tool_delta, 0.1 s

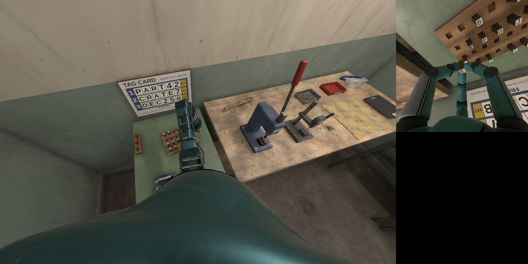R -39 716 483, -11 95 29, -82 -25 52, 10, tips 0 -14 153, 11 7 153, -11 7 152. Base. Camera 823, 0 84 54, 100 0 0

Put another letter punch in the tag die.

R510498495484482517490t500506498i493495496m506496497
